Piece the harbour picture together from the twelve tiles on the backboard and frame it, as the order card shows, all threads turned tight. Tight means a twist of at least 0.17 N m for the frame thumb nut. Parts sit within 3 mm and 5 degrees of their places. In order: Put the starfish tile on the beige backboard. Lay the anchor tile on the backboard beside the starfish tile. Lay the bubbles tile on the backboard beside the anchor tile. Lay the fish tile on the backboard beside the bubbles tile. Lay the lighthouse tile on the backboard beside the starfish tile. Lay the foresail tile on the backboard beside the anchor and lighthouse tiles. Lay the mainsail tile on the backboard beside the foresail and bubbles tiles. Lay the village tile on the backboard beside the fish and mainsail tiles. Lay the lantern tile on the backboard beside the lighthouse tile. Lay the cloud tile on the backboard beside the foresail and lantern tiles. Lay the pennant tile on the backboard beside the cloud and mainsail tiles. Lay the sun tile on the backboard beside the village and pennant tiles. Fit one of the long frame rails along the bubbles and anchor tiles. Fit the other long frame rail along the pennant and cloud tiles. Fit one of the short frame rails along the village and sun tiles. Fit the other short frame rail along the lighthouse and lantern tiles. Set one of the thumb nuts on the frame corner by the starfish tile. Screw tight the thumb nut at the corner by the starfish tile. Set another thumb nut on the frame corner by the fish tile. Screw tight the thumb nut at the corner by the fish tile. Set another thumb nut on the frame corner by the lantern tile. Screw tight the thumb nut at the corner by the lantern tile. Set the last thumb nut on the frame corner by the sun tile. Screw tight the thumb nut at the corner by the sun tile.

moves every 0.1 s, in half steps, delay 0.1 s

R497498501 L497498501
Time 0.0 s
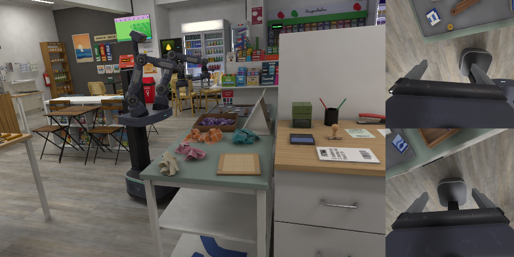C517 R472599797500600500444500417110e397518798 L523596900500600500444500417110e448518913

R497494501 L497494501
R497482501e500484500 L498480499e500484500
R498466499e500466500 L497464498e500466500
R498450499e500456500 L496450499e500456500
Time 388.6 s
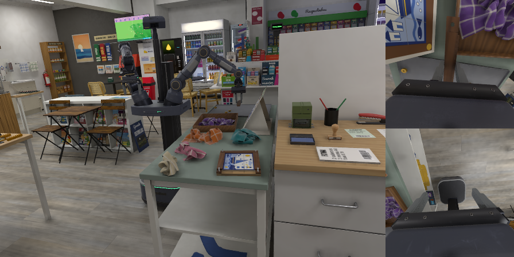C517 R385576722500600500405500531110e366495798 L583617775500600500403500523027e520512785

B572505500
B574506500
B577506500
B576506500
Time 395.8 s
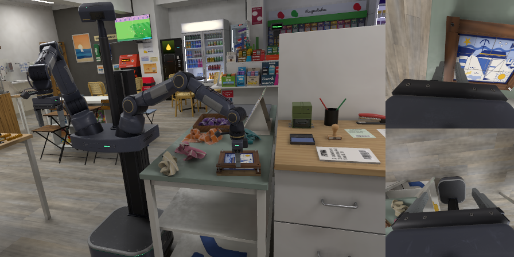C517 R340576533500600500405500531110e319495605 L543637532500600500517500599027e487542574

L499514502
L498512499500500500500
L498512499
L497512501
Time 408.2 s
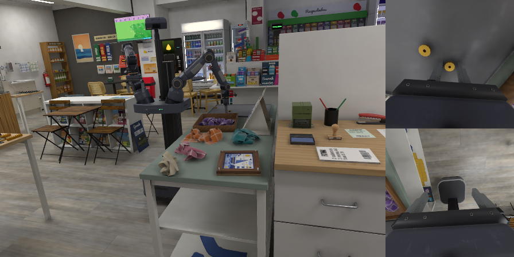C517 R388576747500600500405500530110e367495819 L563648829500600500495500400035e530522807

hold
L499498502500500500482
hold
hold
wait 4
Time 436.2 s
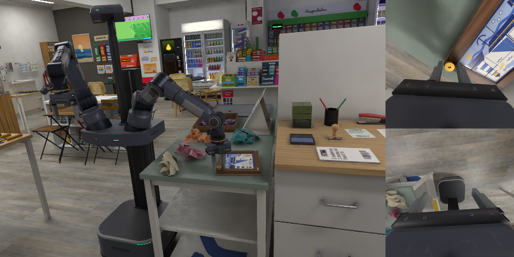C517 R346576557500600500405500531110e325495630 L521642535500600500596500528034e460542564

L499498502500498500482
hold
hold
hold
hold
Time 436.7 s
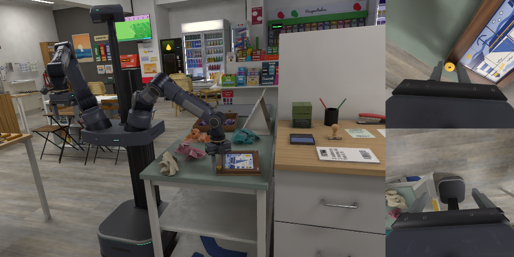C517 R346576557500600500405500531110e325495630 L521642535500600501596500529029e460543563

hold
hold
hold
L499496502498512499500
L499496502498534499500
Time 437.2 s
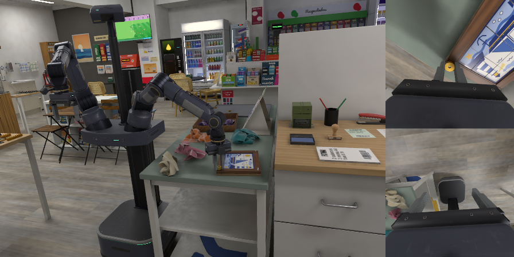C517 R346576557500600500405500531110e325495630 L521642535500600501596500528022e460543563

L499496502498560499500
L499496502500586500500
L499496502500600500500
L499496502500606500500
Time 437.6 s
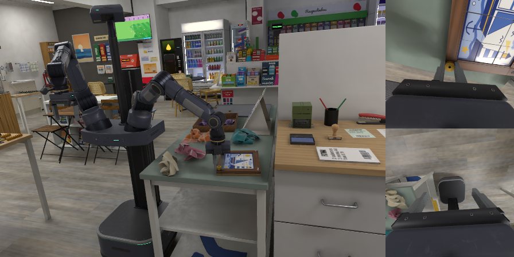C517 R346576557500600500405500531110e325495630 L521642535500600501595500470022e463540566

L499496502499608502500
L498496503499608502500
L498496503499608502500
L498496503499606502500
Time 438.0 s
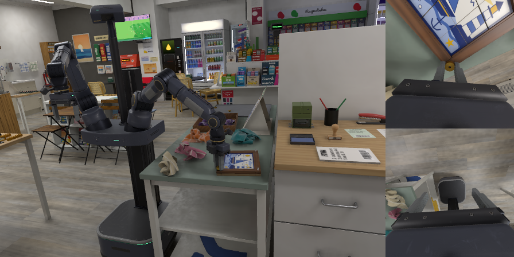C517 R346576557500600500405500531110e325495630 L521642535500600501554500416022e466538569

L498496503499608502500
L498496503499608502500
L498496503499608502500
L498496503499608502500
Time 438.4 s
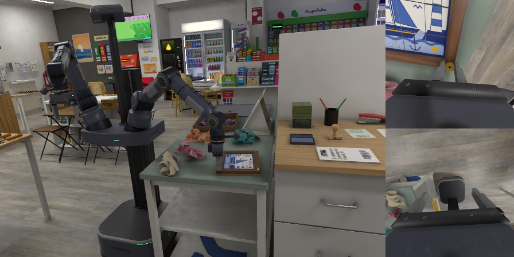C517 R346576557500600500405500531110e325495630 L521642535500600500469500405022e470536573

L499496502499606502500
L499496502499606502500
L499496502500608500500
L499496502498610499500
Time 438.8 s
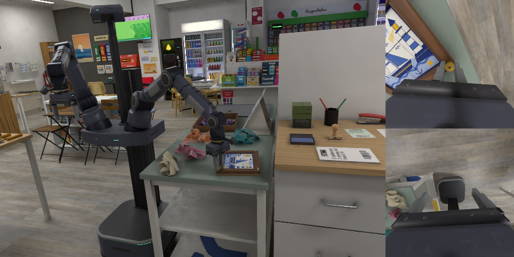C517 R346576557500600500405500531110e325495630 L521642535500600501416500445022e473536576

L499496502499608502500
L498496503499606502500
L499496504499608502500
L501496503499608502500
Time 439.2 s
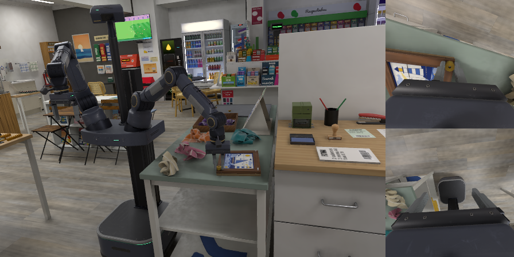C517 R346576557500600500405500531110e325495630 L521642535500600500405500530022e478536581

L501496503500608500500
L501496503500608500500
L499496502500608500500
L499496502500610500500
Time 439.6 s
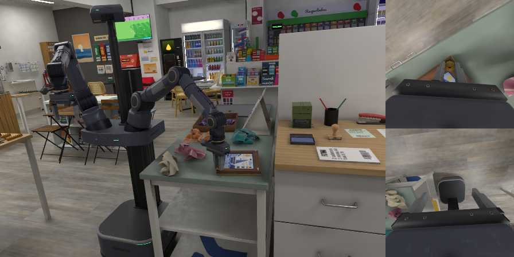C517 R346576557500600500405500531110e325495630 L521642535500600501454499589022e482536585

L499496502499608502500
L501496503499608502500
L501496503499594502500
L501496503498576499500
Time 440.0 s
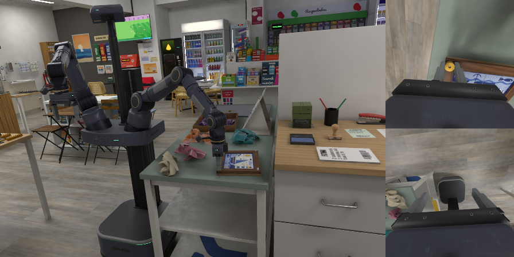C517 R346576557500600500405500531110e325495630 L521642535500600501521499598022e484537587

L499494502498546499500
L499494502498520499500
hold
hold
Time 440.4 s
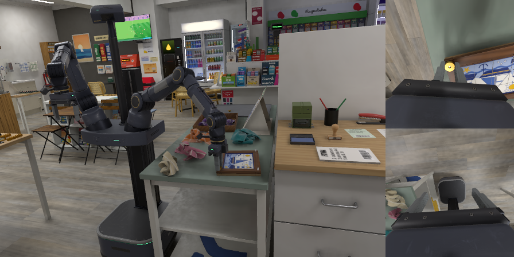C517 R346576557500600500405500531110e325495630 L521642535500600501548500588022e486538589

L499494502500500500500
hold
L499494502500500500512
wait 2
L498496503
hold
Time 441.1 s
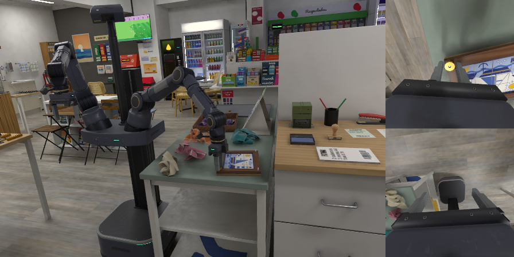C517 R346576557500600500405500531110e325495630 L521641535500600500548500588034e486537589

hold
L499498502500488500500
L499498502500468500500
L498498503500440500500
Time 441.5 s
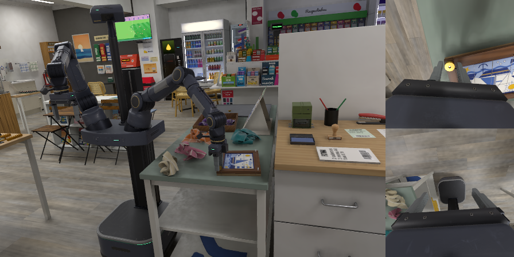C517 R346576557500600500405500531110e325495629 L521642535500600501545500589034e486538589

L498498503500414500500
L501496503498400499500
L499496502498394499500
L498498503500394500500
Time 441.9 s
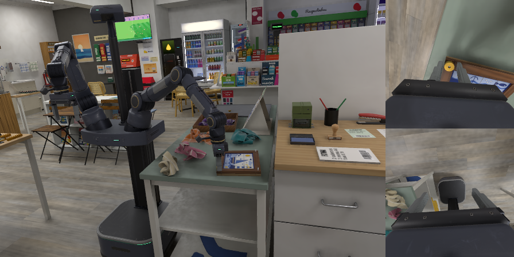C517 R346576557500600500405500531110e325495629 L521641535500600500480500598034e482536586

L499498502502392501500
L499498502500390500500
L499498502500392500500
L498498503500394500500
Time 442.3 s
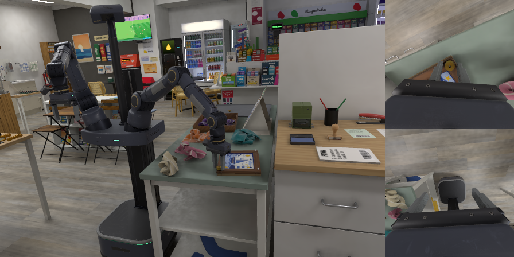C517 R346576557500600500405500531110e325495630 L521642535500600500422500563034e480536583

L499498502500392500500e478502475
L499498502500390500500
L499496502500394500500
L499496504500392500500
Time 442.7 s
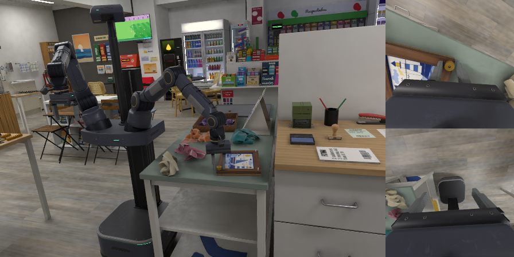C517 R346576557500600500405500531110e325495630 L521642535500600500402500479034e475535578

L498498503500396500500
L499498502502396501500
L499498502502392501500
L499498502500392500500
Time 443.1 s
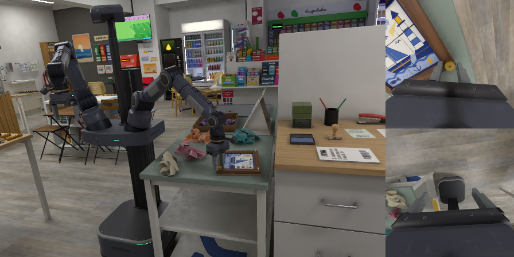C517 R346576557500600500405500531110e325495630 L521641535499600500444500417034e471536574

L499498502501390498500
L499498502500394500500
L499498502500394500500
L498498503500394500500
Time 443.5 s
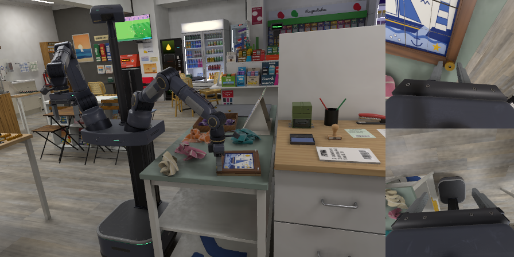C517 R346576557500600500405500531110e325495630 L521642535499600500519500402034e467538570

L499496502500392500500
L498498503500394500500
L499498502501392498500
L499498502501394498500
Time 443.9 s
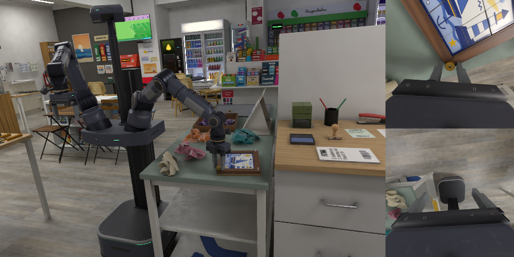C517 R346576557500600500405500531110e325495630 L521642535499600500583501445034e464540567

L499496502500392500500
L498498503500406500500
L501498503500426500500
L499498502500454500500
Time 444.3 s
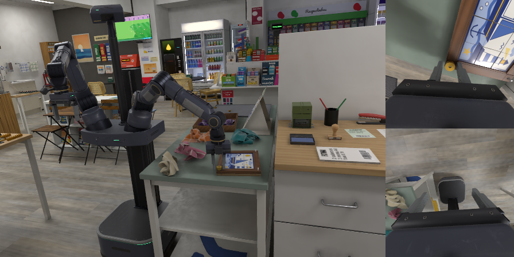C517 R346576557500600500405500531110e325495630 L521641535500600500600500508034e461541565

L499498502500478500500
hold
hold
L499498504498500499482
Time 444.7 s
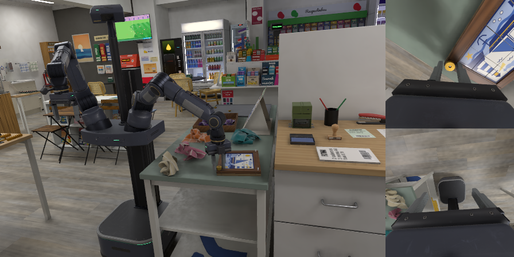C517 R346576557500600500405500531110e325495630 L521642535499600500596500529034e460542564

hold
L499496502500500500500
hold
L499498502
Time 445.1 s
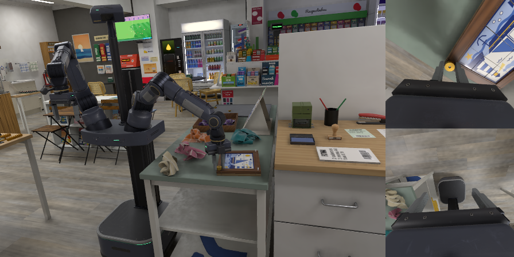C517 R346576557500600500405500531110e325495630 L521641535500600500596500529023e460542564

hold
L499498502500504500500
L499498502500522500500
L499498502500546500500
L499498502500572500500
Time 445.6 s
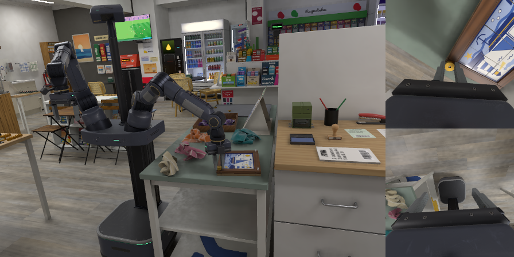C517 R346576557500600500405500531110e325495630 L521641535500600500597500522022e461542564

L499498502500594500500
L499498502500606500500
L499498502500606500500e512494511
L499498502499608502500
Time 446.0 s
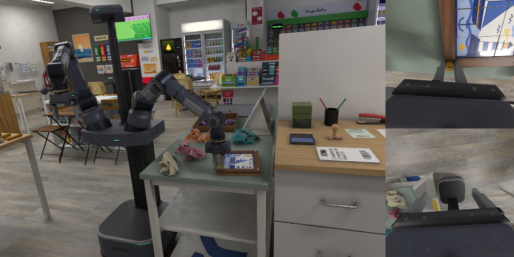C517 R346576557500600500405500531110e325495630 L521642535500600501592500461022e464540567

L498498503499608502500
L498498503499610502500
L498498503499608502500
L498498503499606502500
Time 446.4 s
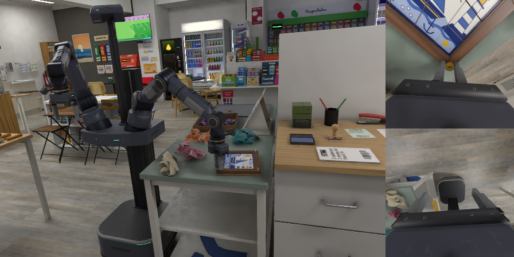C517 R346576557500600500405500531110e325495630 L521642535500600500527500404022e468537571

L498498503499606502500
L498498503499606502500
L498498503499606502500
L498498503500606500500
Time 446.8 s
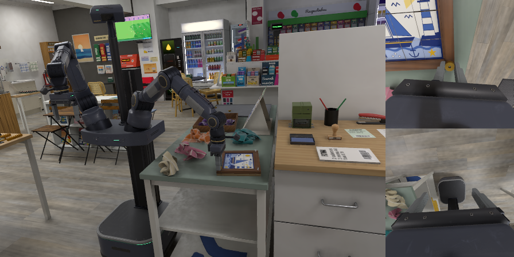C517 R346576557500600500405500531110e325495630 L521642535500600500460500408022e471536574

L498498503500606500500
L498498503499608502500
L498498503499606502500
L498498503499606502500
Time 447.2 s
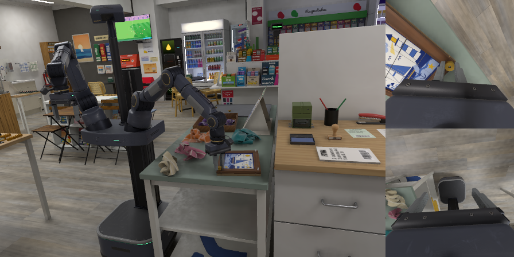C517 R346576557500600500405500531110e325495630 L521642535500600500407500463022e474536577

L498498503500608500500
L499496504500610500500
L499496504500608500500
L499496504500606500500
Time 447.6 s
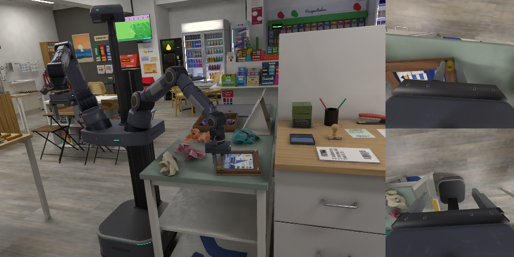C517 R346576557500600500405500531110e325495630 L521642535500600500413500549022e479536582

L499496504500608500500
L499496504500608500500
L499496504500606500500
L499496504500606500500
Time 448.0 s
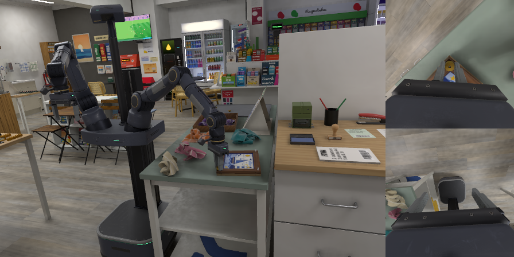C517 R346576557500600500405500531110e325495630 L521642535500600500463500593022e482536585

L499496504500604500500
L501496503500586500500
L501496503500562500500
L501496503500534500500
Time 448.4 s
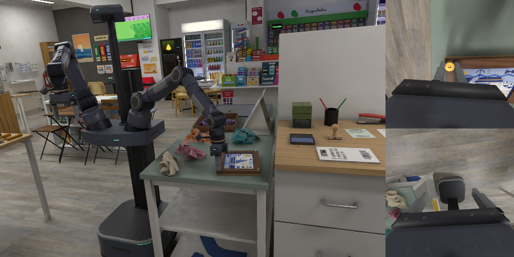C517 R346576557500600500405500531110e325495630 L521642535500600500539500592022e485537589

hold
hold
L499496502500500500512
hold
hold
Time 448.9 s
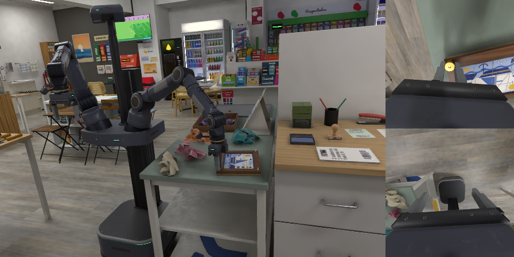C517 R346576557500600500405500531110e325495630 L521642535500600500548500588022e486537589

hold
hold
hold
L499498502500496500500
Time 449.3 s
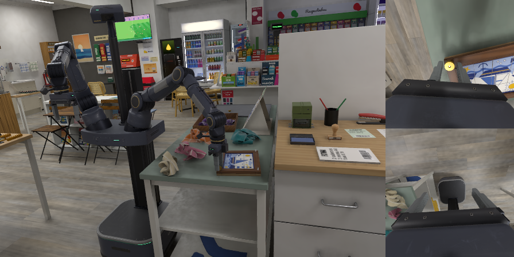C517 R346576557500600500405500531110e325495630 L521641535500600500548500588034e486537589

L499498502500478500500
L498498503500454500500
L499498502500426500500
L501498503500406500500
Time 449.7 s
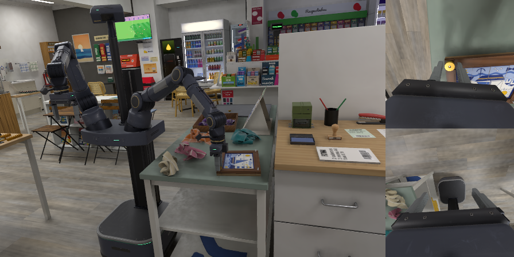C517 R346576557500600500405500531110e325495629 L521642535500600500526500596034e485537588

L499498502500396500500
L498496503500392500500
L498496503500394500500
L499498502500392500500
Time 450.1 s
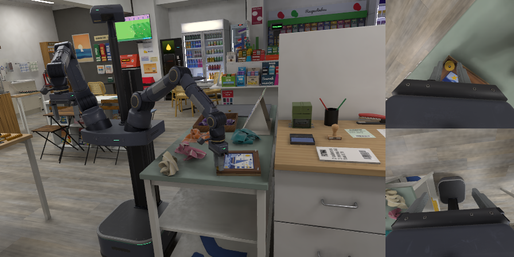C517 R346576557500600500405500531110e325495630 L521641535500600500453500588034e482536585

L499498502500392500500
L499498502500394500500
L498498503500392500500
L499498502500392500500
